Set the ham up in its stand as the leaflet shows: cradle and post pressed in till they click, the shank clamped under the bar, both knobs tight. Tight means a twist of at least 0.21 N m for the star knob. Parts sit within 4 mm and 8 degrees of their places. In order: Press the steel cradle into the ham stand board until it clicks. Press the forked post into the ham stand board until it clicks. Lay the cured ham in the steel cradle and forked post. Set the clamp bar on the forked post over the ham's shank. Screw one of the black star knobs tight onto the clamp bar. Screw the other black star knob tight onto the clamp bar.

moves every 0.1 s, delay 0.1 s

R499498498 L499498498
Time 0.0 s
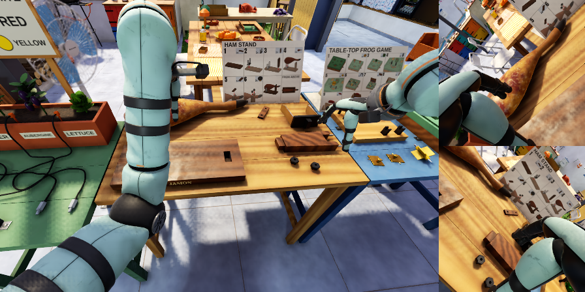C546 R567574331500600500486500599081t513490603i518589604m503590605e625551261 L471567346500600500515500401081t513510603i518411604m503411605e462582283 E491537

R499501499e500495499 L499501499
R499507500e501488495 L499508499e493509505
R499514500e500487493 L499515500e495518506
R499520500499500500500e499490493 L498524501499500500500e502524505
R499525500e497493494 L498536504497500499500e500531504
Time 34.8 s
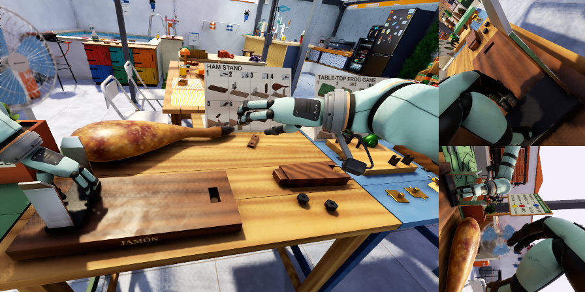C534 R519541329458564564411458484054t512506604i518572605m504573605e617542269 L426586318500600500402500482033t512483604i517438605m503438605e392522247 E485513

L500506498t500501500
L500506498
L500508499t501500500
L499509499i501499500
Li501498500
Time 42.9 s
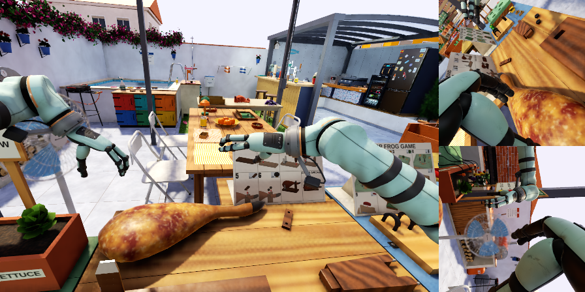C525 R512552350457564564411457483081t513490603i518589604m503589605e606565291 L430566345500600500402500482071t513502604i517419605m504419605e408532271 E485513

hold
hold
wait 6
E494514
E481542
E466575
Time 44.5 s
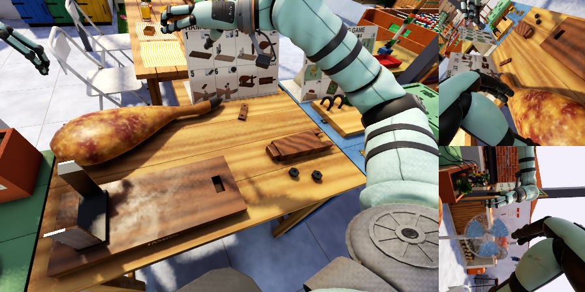C553 R482541354443564552418457462081t513490603i518589604m503589605e586554319 L403554330499600500409500459071t513502604i517419605m504419605e398520253 E472543

hold
hold
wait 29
R500499499
R502502504497503501500
R505509515492509502500
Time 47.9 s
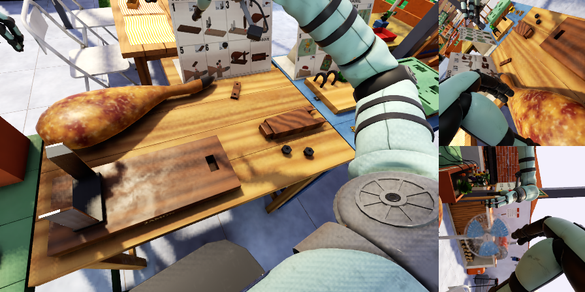C556 R478539354442564550419457460081t513490603i518589604m503589605e584553322 L400553328499600500410500457071t513502604i517419605m504419605e398519251 E470546

R510517528487516504500e509498495
R518525539483523507500e514494492
R528532546480527510500e518494489
R539537550480528513500e520493487
R550542549481527516500e521491485
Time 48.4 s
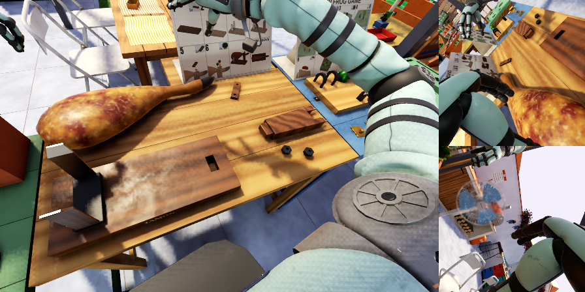C556 R487552372451572549418443502081t513490603i518589604m504589605e590551318 L400553328499600500410500457071t513502604i517419605m504419605e398519251 E470546

R560544542482524517500e521488483
R568545530482519517500e522486481
R574545514481512516500e519478480
R576545498478506514500e518483479
R575543481474502510500e516485479
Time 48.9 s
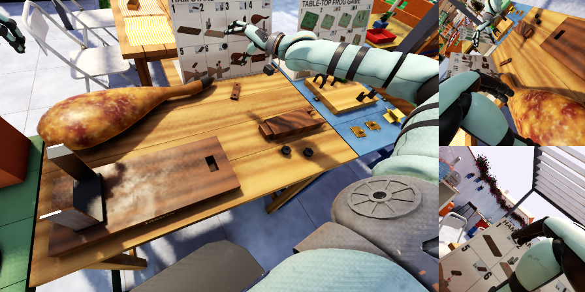C556 R520577391446573542449432553081t513490603i518589604m504589605e602542307 L400553328499600500410500457071t513502604i517419605m504419605e397519251 E470546

R575540468469500507500
R573535459465500504500
R567528455464501501500
R559520457466503499500
R548513463471504498500
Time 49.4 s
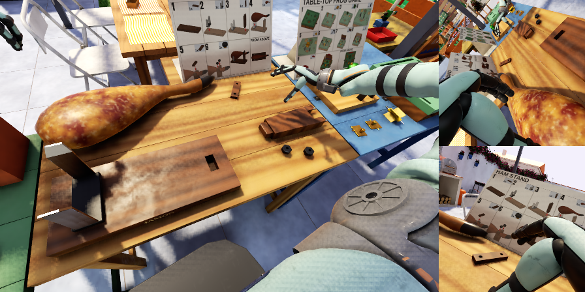C556 R560598373437578498458468585081t513490603i518589604m504589605e608530296 L400553328499600500410500457071t513502604i517419605m504419605e397519251 E470546

R534507471478503498500
R519502483487502499500
R507499493
hold
R499498498
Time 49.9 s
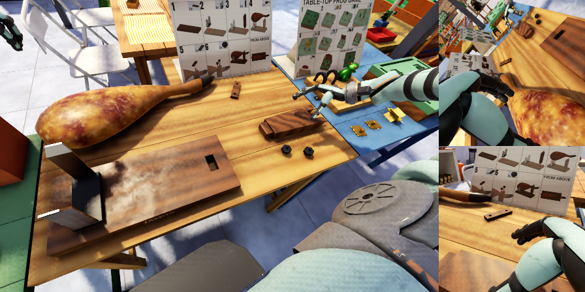C556 R577602360437574476463499593081t513490603i518589604m504589605e609525293 L400553328499600500410500457071t513502604i517419605m504419605e397519251 E470546

hold
hold
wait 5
R499507499
R499517499
R500523499
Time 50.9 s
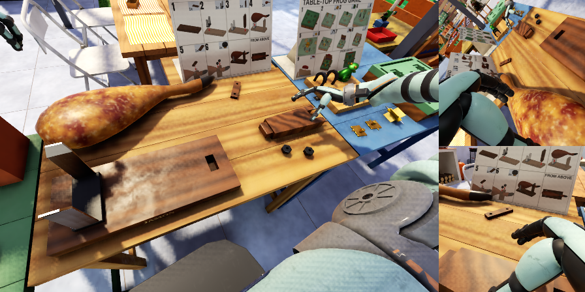C556 R576605360437574475463499593081t513490603i518589604m504589605e609526293 L400553328499600500410500457071t513502604i517419605m504419605e397519251 E470546

R500525499
R500523498
R499518498
R499513498
R500509498
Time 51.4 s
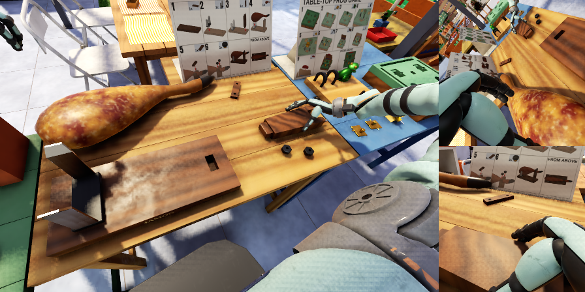C556 R576617360437574475463499593081t513490603i518589604m504589605e610536297 L400553328499600500410500457071t513502604i517419605m504419605e397519251 E470546

R500504498
hold
Rt499500500
Ri499499500
R500499499500499500500t499505501m500496500
Rt500501500m500494500
hold
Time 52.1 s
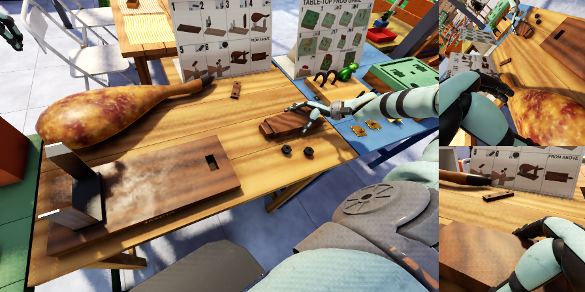C556 R577619360438574475462499593081t513489603i519590604m504589605e610538298 L400553328499600500410500457071t513502604i517419605m504419605e397519251 E470546

Rm500494500
Rm500494500
Rt499503501i499498500m500499500
Rt500525503i499487503m500495500
Rt501545500i499475504m500488500
Rt502557493i498465503m500481499
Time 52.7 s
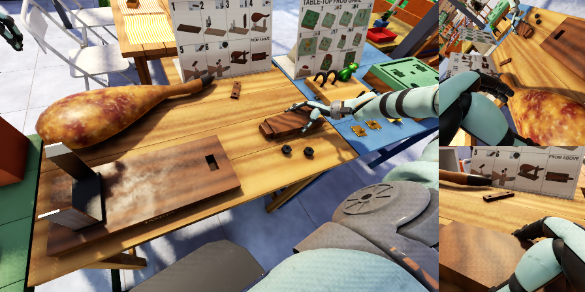C556 R577619360438574475462499593079t514493604i519588605m504582605e610538298 L400553328499600500410500457071t513502604i517419605m504419605e397519251 E470546

Ri498464502
R499500498i498464502m500481498
Rt501550492i498464502
hold
R500499498
R500494498
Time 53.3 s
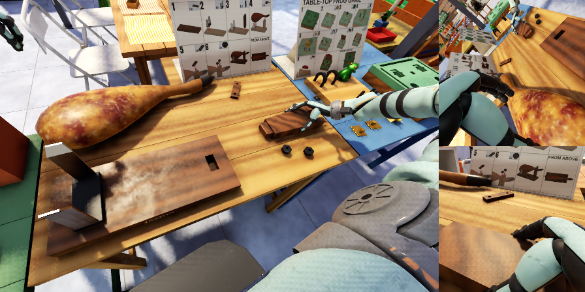C556 R577619360437574476462499593075t514496604i519587605m503581605e610538298 L400553328499600500410500457071t513502604i517419605m504419605e398519251 E470546

R499487498
R499478497499500499500i496468501m501480498
R497470496497502499500t505550492i496472501m502479498
R492470494493507497500t506548487i497489498m503464494
R487474490490511495500t507551481i499490494m504455490
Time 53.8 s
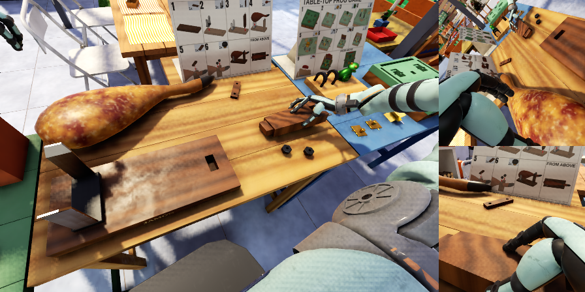C556 R576611359437574475464501593057t511504605i518560609m500588605e609531295 L400553328499600500410500457071t513502604i517419605m504419605e397519251 E470546

R483478487486515494500
R481481485483517493500m505457492
R480483485483518493500t503549481i499495496m505461494e491474491
R480483486483519493500i499497499e483471496
R480482486483520494500t502547482m505458494e467463504
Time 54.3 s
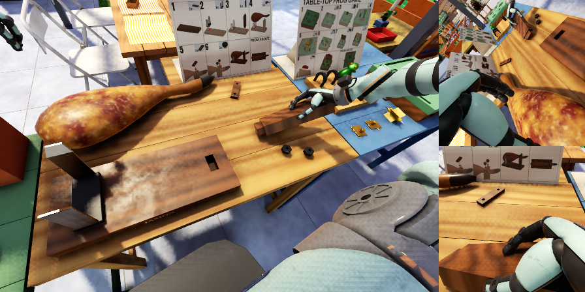C556 R567601353439574473493529595052t515508605i518555604m499590604e606514288 L400553328499600500410500457071t513502604i517419605m504419605e397519251 E470546

R479483484482520494500i498495499m505456494e447457511
R479485485483518494500e435460514
R485491490489511496500t501545483e451477512
R494495495496504498500e479493506
R501497498
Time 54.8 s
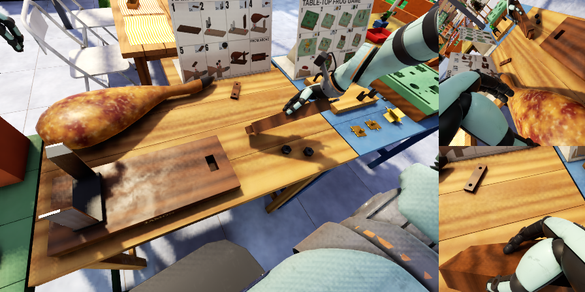C556 R557595347438573471527554579052t514509605i518557605m500592604e581495292 L400553328499600500410500457071t513502604i517419605m504419605e398519251 E470546

hold
hold
hold
hold
R499497498
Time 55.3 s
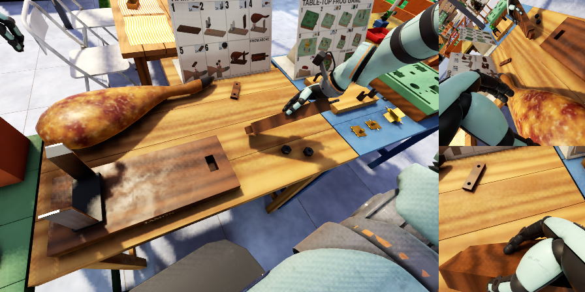C556 R556595346438573471528555579052t513509605i518557605m500592604e580494292 L400553328499600500410500457071t513502604i517419605m504419605e397519251 E470546

R499496498t501545483m505454494
R500496498500500501500
hold
Rm503455494
hold
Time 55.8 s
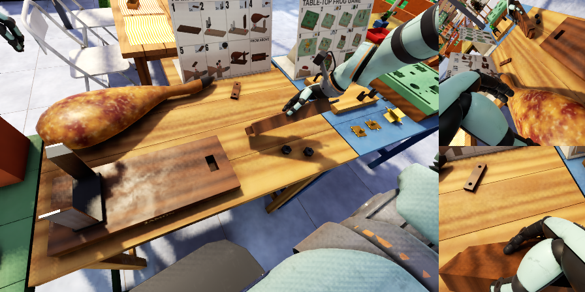C556 R556595346438573471527555579052t509510604i517556605m503593604e580494292 L400553328499600500410500457071t513502604i517419605m504419605e397519251 E470546

R500498499501499500500
R500498500502498501500t508544483
R502499501505495503500
R505501502507493505500
R506502502509491507500t509545483m501453493
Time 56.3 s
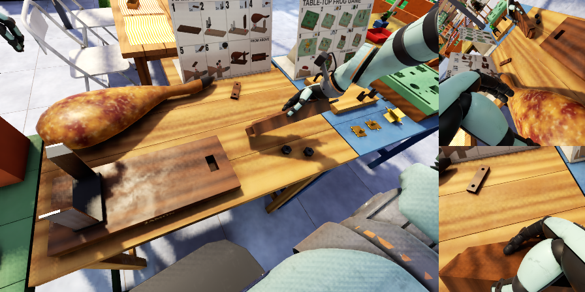C556 R557595347437572471523552582053t508509604i517556604m504593604e584496291 L400553328499600500410500457071t513502604i517419605m504419605e398519251 E470546

R506502503510490508500
R505503503510490507500
R505503503510491507500
R504503503510491508500
R504503503510490508500t509545483m500453493
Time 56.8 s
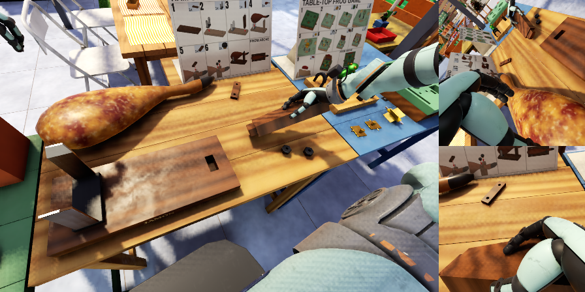C556 R559598350433569472501538592052t509509604i518556604m504593604e600508289 L400553328499600500410500457071t513502604i517419605m504419605e397519251 E470546

R505503503510490507500
R505503503510490507500t509545482m500451492
R505503503510491508500t508545483m502450491
R505503503511491507500
R505503503511490507500
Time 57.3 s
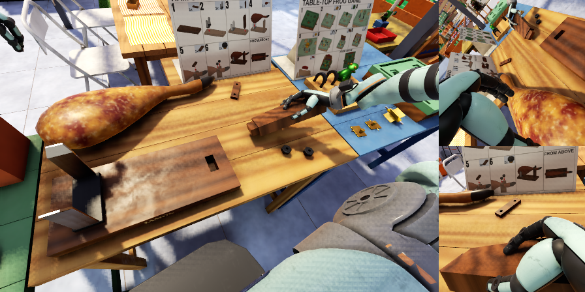C556 R562601352428564472478518596052t514510604i517556605m500592604e607519290 L400553328499600500410500457071t513502604i517419605m504419605e397519251 E470546

R505503503510490508500
R505503503510490508500t502545482
R505503503510490507500
R504504503509492506500
R503505502507493505500
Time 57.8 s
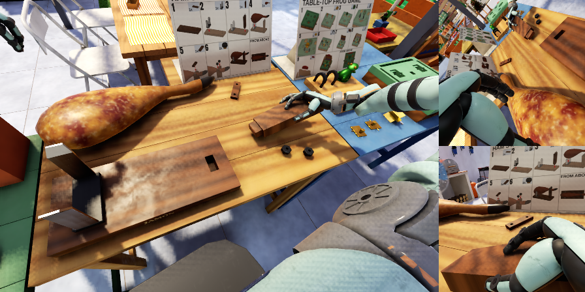C556 R565604355425559470459495591052t515509604i517556604m500592604e609530295 L400553328499600500410500457071t513502604i517419605m504419605e397519251 E470546

R502507501505495504500
R500510500503498502500t501545483m505451492
R500512498
R500512498
R500512498m503453494
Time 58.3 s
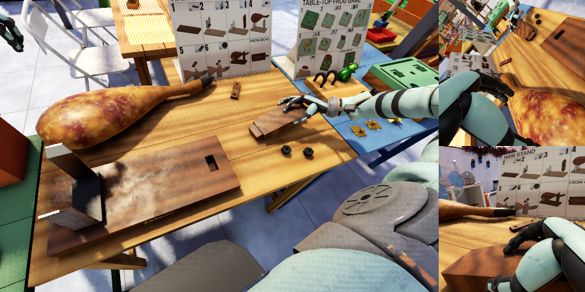C556 R566610356424557468453485587052t513509604i517556604m502592604e610540298 L400553328499600500410500457071t513502604i517419605m504419605e397519251 E470546

R500512498
R499509498i499496499m503452493
R499506499m503450492
R500503499
R499500498m502452492
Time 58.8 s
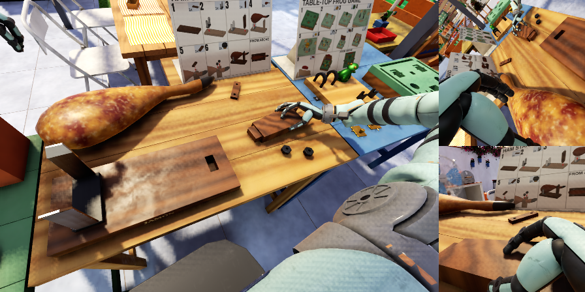C556 R566616356424557468453485587052t511509604i518555604m503592605e609545299 L400553328499600500410500457071t513502604i517419605m504419605e397519251 E470546

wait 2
Rt503536490i499497499m501466500
Rt501513499i500499500m501487502
Rt500499500i500501500m500499500
Rt500499500i500501500m501499500
Rt500499499i500503500
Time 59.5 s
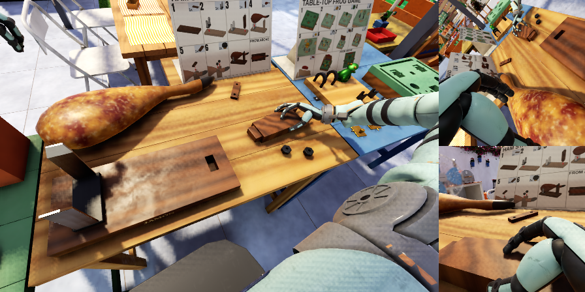C556 R566617356424557468453485587055t511507604i518556604m503594605e609546299 L400553328499600500410500457071t513502604i517419605m504419605e397519251 E470546

Rt500499499i500504500
Rt500495499i500510501
Rt501486499i499524501m501495501
Rt501485500i499530500m501494501
Rt501487499i499520500m500493501
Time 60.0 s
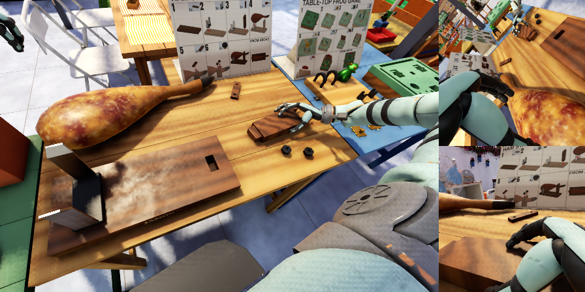C556 R566617356424557469453485587073t512498604i518573605m503593604e609545299 L400553328499600500410500457071t513502604i517419605m504419605e397519251 E470546

Rt501494499i500510499m500494501
Rm500495501
Rm500495501
Rt500500501
hold
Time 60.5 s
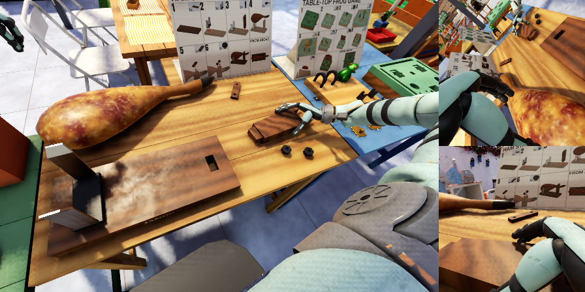C556 R566617356424557469453485587081t513489603i518589604m503589605e610545299 L400553328499600500410500457071t513502604i517419605m504419605e397519251 E470546

hold
Rm500497500
hold
Rm500498500
hold
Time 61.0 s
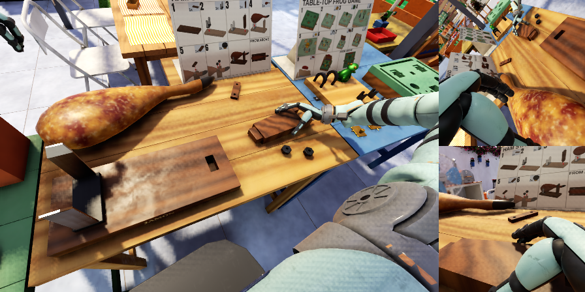C556 R566617356424557469453485587081t513489603i518589604m503588605e609545299 L400553328499600500410500457071t513502604i517419605m504419605e397519251 E470546

hold
Rm500499501
hold
R499498499500500498500
R499497500500500497500m501499500
R499497500500500496500
R499497500500500495500m500501500
R499497500500500496500
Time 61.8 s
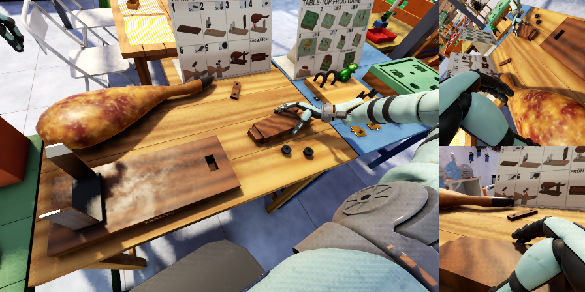C556 R566617357427561468452488587081t513489603i518589604m504588606e609544299 L400553328499600500410500457071t513502604i517419605m504419605e397519251 E470546

R498497500500500496500
R498497500500500495500m500501499
R499497500500500496500
R499497500499500496500
R499497500499500495500
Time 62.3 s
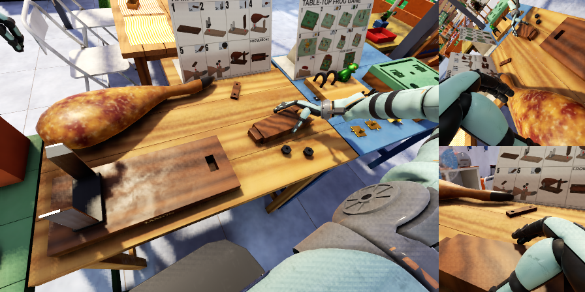C556 R565616357432566468451492587081t513489603i518589604m504589605e609541299 L400553328499600500410500457071t513502604i517419605m504419605e397519251 E470546

R499497500500500496500
R498497500500500496500
R498497500500501495500
R499497500500501496500
R499497500500500496500
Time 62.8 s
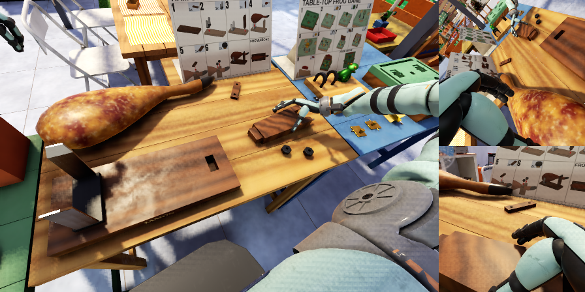C556 R565616358438572468452497588081t513489603i518589604m504590605e609538299 L400553328499600500410500457071t513502604i517419605m504419605e397519251 E470546

R498497500500500496500
hold
R500498499500500499500
hold
hold
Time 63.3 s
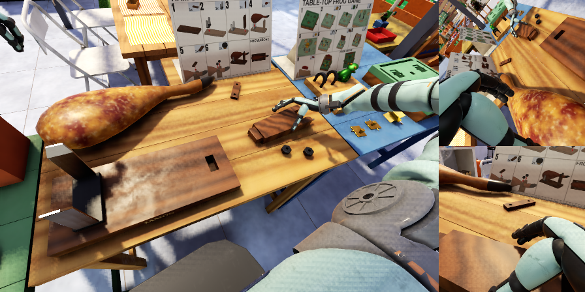C556 R564616359441574468452500588081t513489603i518589604m504590605e609537298 L400553328499600500410500457071t513502604i517419605m504419605e397519251 E470546

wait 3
R500498498
hold
hold
R500500496
R501503495
R501505495
R500507495500501500500
R500507496
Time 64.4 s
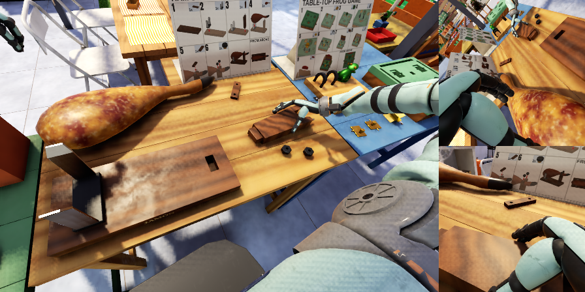C556 R565618357441574468452500588081t513489603i518589604m504590605e609537298 L400553328499600500410500457071t513502604i517419605m504419605e397519251 E470546

R500505498
R500503498
hold
Rt499502500
Ri499497501
Rm500496500
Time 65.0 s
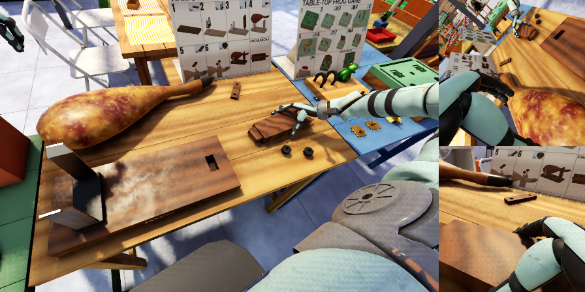C556 R565620357441574468452500588081t513489603i519591603m504590605e609539299 L400553329499600500410500457071t513502604i517419605m504419605e398519252 E470546

Rm500494500
Rt500499500m500494500
Rm500494500
Rt500514503i499490503m500497501
Rt501535502i499478504m500490500
Rt502552496i498466503m500484500
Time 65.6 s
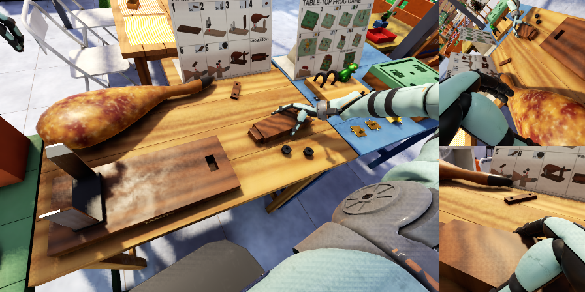C556 R565621357441574468452500588081t513490603i519590604m504584605e609539299 L400553328499600500410500457071t513502604i517419605m504419605e397519251 E470546

Rt503554492i498462502m500480499
Rt502550491i498463501m500478498
hold
hold
hold
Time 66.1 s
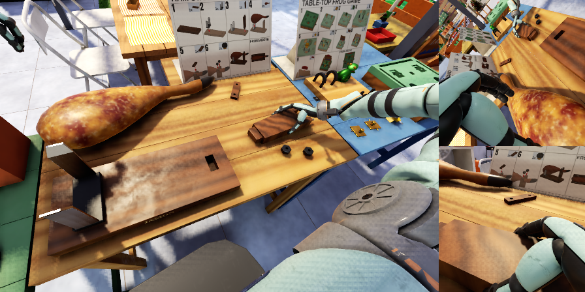C556 R565620357441574469453499588073t513499604i519585605m503584605e609539299 L400553329499600500410500457071t513502604i517419605m504419605e398519252 E470546

hold
R500494499
R500486499
R499475498500499500500
R497468496502497501500
